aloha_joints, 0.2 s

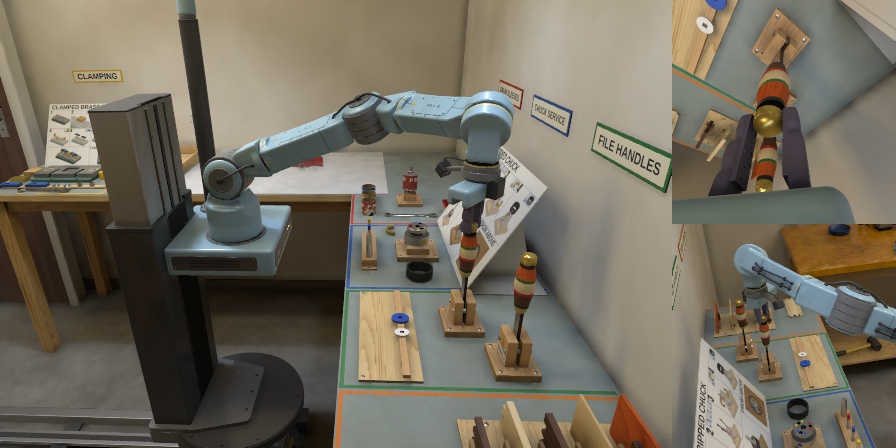R joints 6 66 -76 52 -80 -116 -158, 631 -331 233, -1 -1 -100, 65 76 -2, 24. Torso joints 515. Base. Camera 419 -1148 592, -6 91 -41, 100 6 -2
[0.112, 1.153, -1.329, 0.908, -1.391, -2.019, -2.753, 0.34, 0.515, 0.000, 0.000, 0.000]

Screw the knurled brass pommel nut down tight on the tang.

[0.126, 1.150, -1.308, 0.885, -1.405, -2.011, -2.477, 0.22, 0.515, 0.000, 0.000, 0.000]
